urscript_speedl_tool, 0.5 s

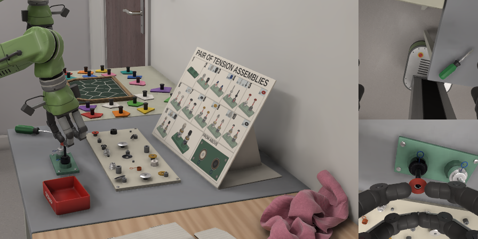R -254 518 1331, 20 97 14, -57 0 82, 12, tips 18 -14 131, 18 14 131, -18 6 131, -18 -6 131. L -401 386 1689, -1 100 0, 48 0 -88, 126, tips 18 74 147, 18 -74 147, -18 -74 147, -18 74 147. Base. Camera 587, 1 32 95, 100 -2 0

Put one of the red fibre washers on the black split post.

speedl(in_tool([0.004, 0.001, 0.019, 0.00, -0.01, 0.00]), a=5) # right
rq_move(255) # right
set_thumb([0.000, 0.000, 0.000]) # right
set_index([0.000, 0.000, 0.000]) # right
set_middle([0.000, 0.000, 0.000]) # right
set_ring([0.000, 0.000, 0.000]) # right
speedl(in_tool([0.000, 0.000, 0.000, 0.00, 0.00, 0.00]), a=5) # left
rq_move(0) # left
set_thumb([0.000, 0.000, 0.000]) # left
set_index([0.000, 0.000, 0.000]) # left
set_middle([0.000, 0.000, 0.000]) # left
set_ring([0.000, 0.000, 0.000]) # left
set_base([0.000, 0.000, 0.000])
